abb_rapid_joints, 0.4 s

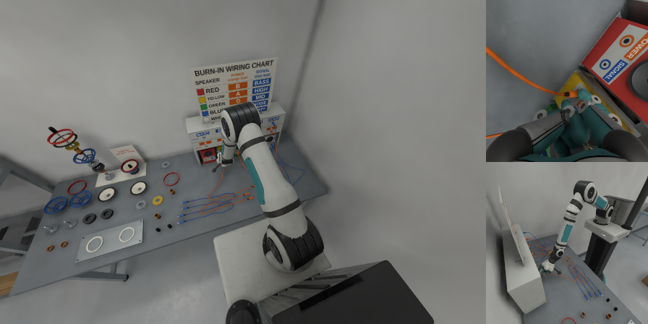R joints -7 56 103 19 -16 9, 704 60 45, 60 -2 -80, 74 -37 56, 41, tips 0 39 64, -17 13 78, 20 13 141, -15 17 142, 13 2 77. Torso joints 780. Base. Camera 12 162 918, 57 -20 -80, -33 -94 0
MoveAbsJ [-7.3,56.3,102.8,18.9,-16.5,9.4], vmax, fine, tool0;
g_MoveTo 40.9;
Set_thumb [0.0,38.5,64.2];
Set_index [-16.5,12.5,78.4];
Set_middle [20.4,13.4,141.1];
Set_ring [-14.5,17.1,141.7];
Set_little [12.7,1.7,76.8];
Set_torso [780.0];
Set_base [0.0,0.0,0.0];

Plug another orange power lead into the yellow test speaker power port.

MoveAbsJ [-7.4,56.3,102.3,19.6,-16.2,8.8], vmax, fine, tool0;
g_MoveTo 39.9;
Set_thumb [0.0,35.0,87.8];
Set_index [5.9,-2.1,23.6];
Set_middle [22.4,12.6,144.6];
Set_ring [-14.3,16.0,141.9];
Set_little [-4.7,4.8,19.5];
